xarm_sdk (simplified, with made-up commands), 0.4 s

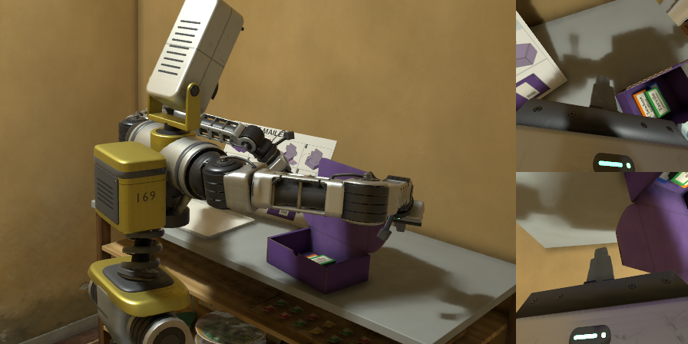R 559 -244 176, 60 44 -67, -59 81 0, 0. L 540 144 174, 64 -37 -68, -50 -87 1, 0. Base. Camera -667 -1367 768, 55 79 -28, 83 -56 5
right.set_servo_cartesian([558.5, -244.3, 175.6, 179.8, 47.7, -144.1])
right.set_gripper_position(0)
left.set_servo_cartesian([539.9, 143.9, 174.2, 179.5, -47.4, -29.7])
left.set_gripper_position(0)
base.move(0.0, 0.0, 0.0)

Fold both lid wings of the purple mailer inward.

right.set_servo_cartesian([558.3, -244.3, 175.8, 179.8, 47.7, -144.1])
right.set_gripper_position(4)
left.set_servo_cartesian([539.7, 141.6, 173.2, 179.4, -47.4, -29.6])
base.move(0.0, 0.1, 0.0)
